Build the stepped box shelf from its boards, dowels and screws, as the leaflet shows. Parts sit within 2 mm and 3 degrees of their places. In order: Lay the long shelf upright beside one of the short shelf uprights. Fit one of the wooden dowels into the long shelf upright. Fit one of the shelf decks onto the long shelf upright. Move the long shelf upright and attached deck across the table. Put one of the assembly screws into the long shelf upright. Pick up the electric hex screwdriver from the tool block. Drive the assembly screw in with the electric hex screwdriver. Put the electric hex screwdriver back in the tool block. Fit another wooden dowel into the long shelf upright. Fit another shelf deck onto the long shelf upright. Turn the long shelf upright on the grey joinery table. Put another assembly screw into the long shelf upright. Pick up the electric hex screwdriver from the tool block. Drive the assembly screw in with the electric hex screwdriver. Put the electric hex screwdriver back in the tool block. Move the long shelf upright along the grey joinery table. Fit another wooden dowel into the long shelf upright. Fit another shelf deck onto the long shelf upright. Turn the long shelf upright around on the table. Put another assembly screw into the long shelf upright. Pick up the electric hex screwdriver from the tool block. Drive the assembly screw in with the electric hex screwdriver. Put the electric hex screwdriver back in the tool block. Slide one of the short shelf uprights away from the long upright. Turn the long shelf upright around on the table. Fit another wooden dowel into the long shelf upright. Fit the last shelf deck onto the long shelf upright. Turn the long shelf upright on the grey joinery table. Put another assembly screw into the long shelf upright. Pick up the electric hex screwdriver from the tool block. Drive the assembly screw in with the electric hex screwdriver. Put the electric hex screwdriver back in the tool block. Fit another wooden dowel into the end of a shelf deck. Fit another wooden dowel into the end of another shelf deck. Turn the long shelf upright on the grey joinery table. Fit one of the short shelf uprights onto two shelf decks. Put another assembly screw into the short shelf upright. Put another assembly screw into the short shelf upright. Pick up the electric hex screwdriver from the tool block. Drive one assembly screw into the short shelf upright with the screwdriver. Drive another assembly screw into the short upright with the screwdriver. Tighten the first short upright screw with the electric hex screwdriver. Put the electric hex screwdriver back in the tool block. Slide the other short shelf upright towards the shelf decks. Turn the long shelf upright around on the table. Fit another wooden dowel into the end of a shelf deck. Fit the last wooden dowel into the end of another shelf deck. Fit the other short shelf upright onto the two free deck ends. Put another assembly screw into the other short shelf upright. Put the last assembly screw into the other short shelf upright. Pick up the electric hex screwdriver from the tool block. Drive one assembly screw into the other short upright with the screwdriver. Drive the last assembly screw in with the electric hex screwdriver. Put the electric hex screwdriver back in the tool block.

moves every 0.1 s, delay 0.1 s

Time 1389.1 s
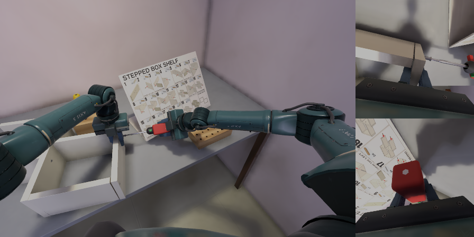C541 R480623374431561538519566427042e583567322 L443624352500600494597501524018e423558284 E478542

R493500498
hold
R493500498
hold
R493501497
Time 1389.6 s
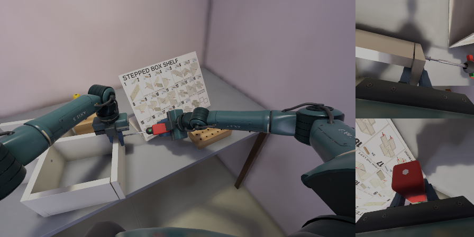C541 R480623374431561538519566428042e583567322 L443624353500600494597501524018e423558284 E478542

hold
R493500497
R493500498
hold
R493500497
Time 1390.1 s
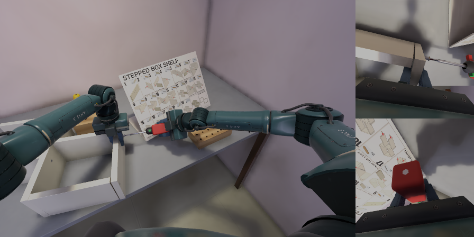C541 R479623374431561538519566428042e582567322 L443624353500600494597501524018e423558284 E478542

R493501497
R493501497498500500500
hold
R493500497
R493500497
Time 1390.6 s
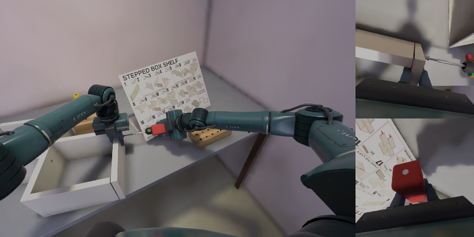C541 R479623374430561538519567428042e582567321 L443624353500600494597501524018e423558284 E478542

hold
R493500497
R493501497
R493501497
R493501497
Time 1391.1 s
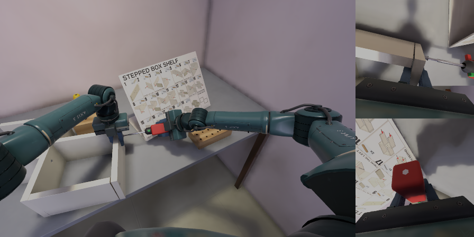C541 R479623374430561538519567428042e582568322 L443624353500600494597501524018e423558284 E478542

R493500497
R493500497
R493500497
R492501497
hold
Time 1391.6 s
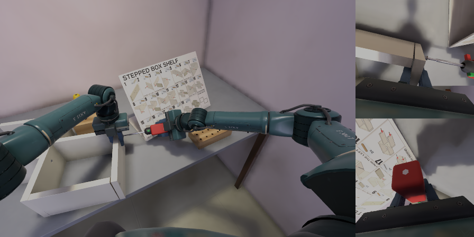C541 R478623374431561538519567428042e582568322 L443624353500600494597501524018e423558284 E478542

hold
R493500497
R493500497
hold
R493500496
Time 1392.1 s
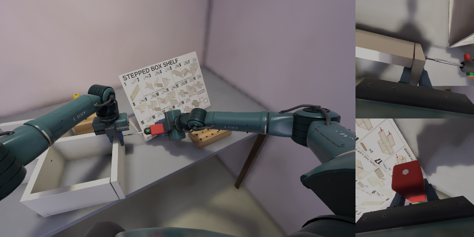C541 R478623374430561538519567428042e581568322 L443624353500600494597501524018e423558284 E478542

hold
R493501497
R492501497
hold
hold
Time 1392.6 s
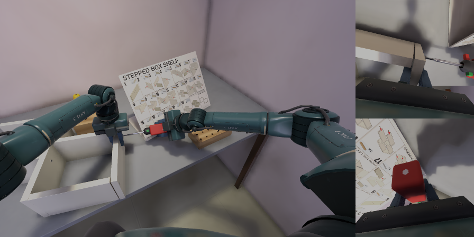C541 R477623374430561538519567428042e581568322 L443624353500600494597501524018e423558284 E478542

R493500496
R493500496
hold
R492501496
hold
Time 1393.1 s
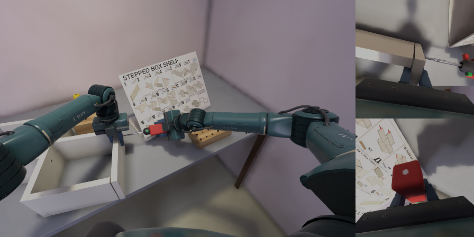C541 R477623374431561539519567428042e581569321 L443624353500600494597501524018e423558284 E478542

hold
hold
hold
hold
hold
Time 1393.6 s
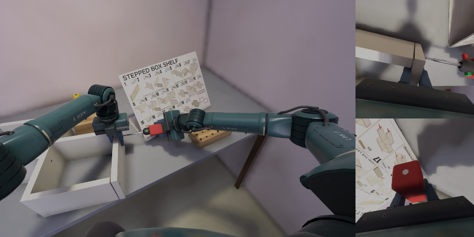C541 R477623374430561539519567429042e581569321 L443624353500600494597501524018e423558284 E478542

hold
hold
hold
hold
L506500501
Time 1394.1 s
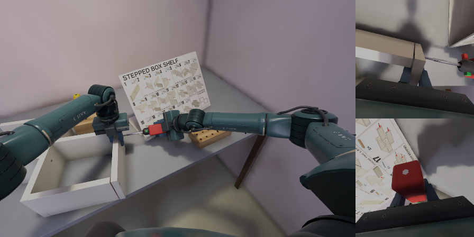C541 R476623374430560539519567429042e581569321 L443624353500600494597501524018e423558284 E478542

hold
R495501497
hold
hold
hold
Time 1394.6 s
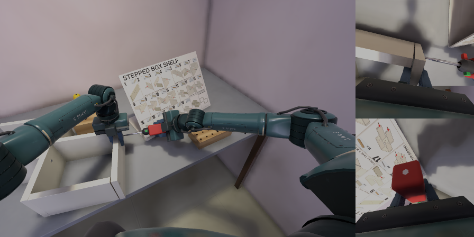C541 R476623374430560539519568429042e580569322 L443624353500600494597501524018e423558285 E478542

hold
hold
R495501497
hold
hold
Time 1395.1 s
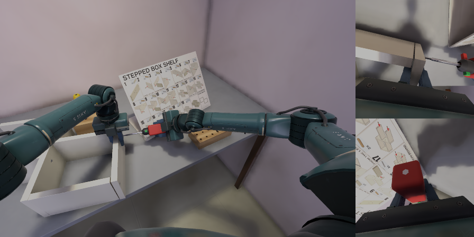C541 R476623374430560539519568429042e580569322 L443624353500600494597501524018e423558285 E478542

R494501497
hold
hold
hold
hold
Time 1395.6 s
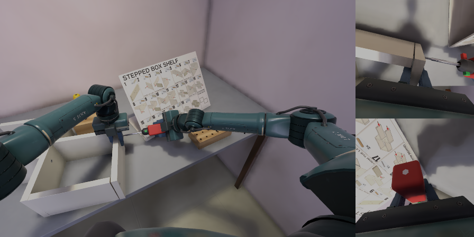C541 R476623374430560538519567429042e580569322 L443624353500600494597501524018e423558285 E478542

hold
hold
R494501496
hold
hold
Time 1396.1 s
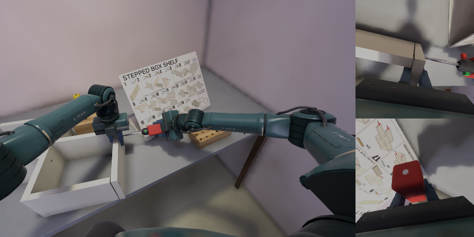C541 R475623374430560539519568429042e580569322 L443624353500600494597501524018e423558285 E478542

hold
hold
hold
hold
R494501496
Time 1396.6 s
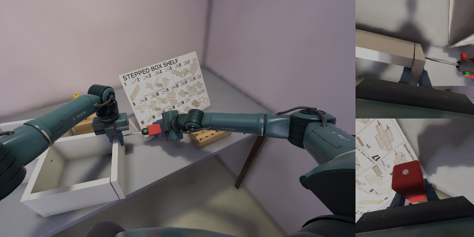C541 R475623374430560539519568429042e580570322 L443624353501600494597501524018e423558284 E478542

hold
hold
hold
hold
hold
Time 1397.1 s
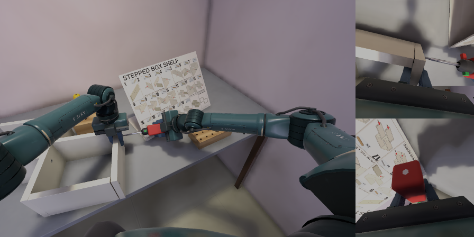C541 R475623373430560539519568429042e580570322 L442624353501600494597501525018e423558284 E478542

hold
R494501496
L508500501
hold
hold
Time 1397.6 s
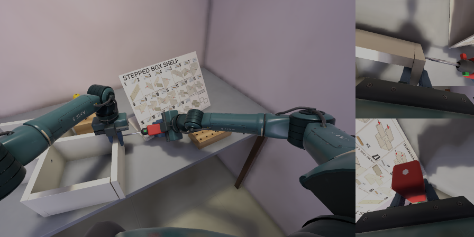C541 R475623374430560539519568429042e580570322 L442624353501600494597501525018e423558284 E478542

hold
hold
hold
hold
hold
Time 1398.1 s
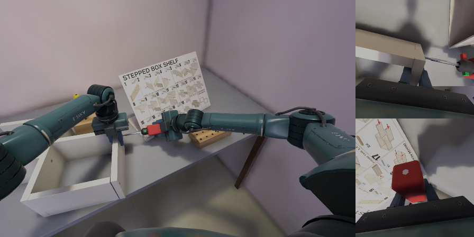C541 R475623374430560539519568429042e580570322 L442624353501600494597501525018e423558284 E478542

hold
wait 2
R497501496 L507500500
R499501497 L506500500500502500500
R501501497 L504500499
R503501497 L502500499500501501500
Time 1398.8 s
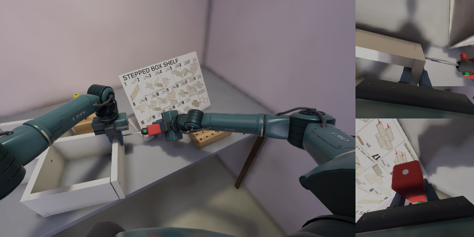C541 R475623373430560539519568430042e580570321 L442624353501600494597501525018e423558284 E478542

R503501498497500500500
R502501498499500500500 L501500499
R502500499500500500500
R503500499501500500500
R504500500502500500500
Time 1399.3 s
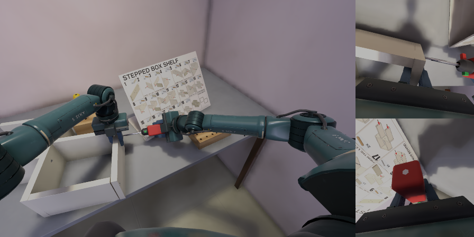C541 R475623373430559540518569430042e581571320 L443624352501600494597501525018e423558284 E478542

R506499501e504495501
R506499501e503493502
R505498501e503495501
R505499501e504497500
R505499501e503498500
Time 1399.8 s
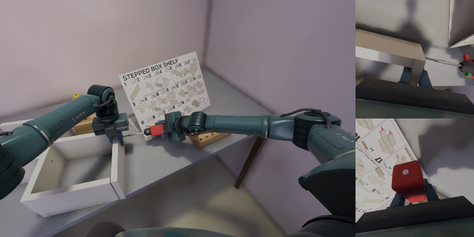C541 R478624373430558541518570431042e582570320 L443624352501600494597501525018e423558284 E478542

R504499501e502498500
Re501499500
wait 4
R500499499
hold
hold
R508494502 L501500499500501501522
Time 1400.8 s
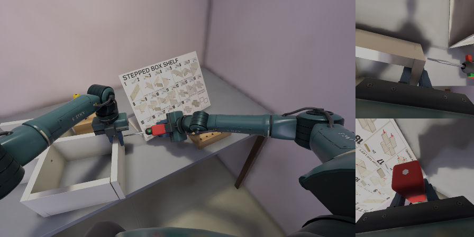C541 R479623374430558541518570431042e583569320 L443624352501600494597501525018e422558284 E478542

R516488504
R516476504 L500500500500500501500
R511467502
R507469502
R505477502 L499497500
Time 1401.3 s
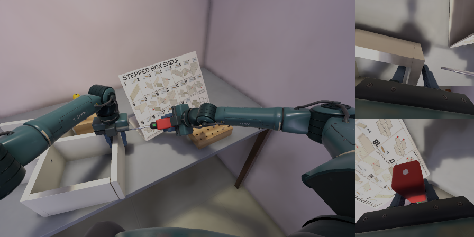C541 R485614375430558541518570431042e589563320 L443624352500600494597502524040e423558284 E478542

R503487501 L500486500
L500473500
L500461500
L500456500
L500461500
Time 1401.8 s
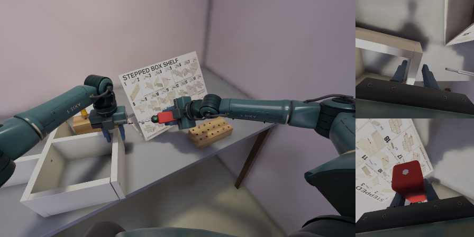C541 R487608376430558541518570431042e591560320 L443614352500600494597502524040e420553284 E478542

L500471500
L500485500
hold
hold
hold
hold
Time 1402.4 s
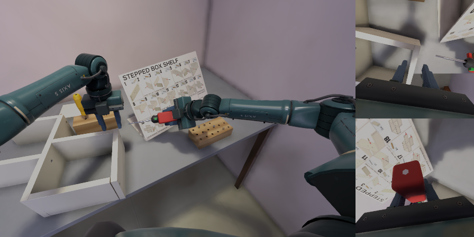C541 R487608376430558541518570431042e591560320 L443601352500600494597502524040e418547285 E478542

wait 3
R503500484491500498500e503491501 L498495496500508503500
R505502465482500497500e508487499 L497491493500517507500
R507505450476500495500e510489497 L496487490500524510500
R509510440472500493500e508492497 L496487488499529511500
R510514436470500493500 L497487487498531512500
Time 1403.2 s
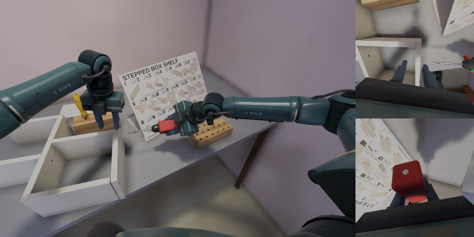C541 R489610360434571524521548415042e594556319 L441597349487599495599513497040e416545284 E478542

R509517435469500493500 L499488486498531512500
R509520437470499493500 L502490485497531512500
R509521441472499493500 L503493485496531511500
R508519451477499494500 L504494485496530511500
R505514464483500496500 L505495485496530512500
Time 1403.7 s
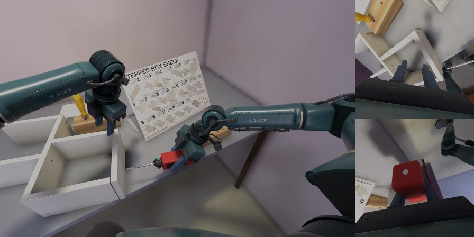C541 R494621328444581482525496403042e596557318 L442592341465594504576530442040e412539283 E478542

R503508481491500498500 L507497484495531512500e497483498
L508499483494531512500e499482499
R500499499499500500500 L509500482494530512500
R500499500 L510502482494530512500
L510504482494530512500
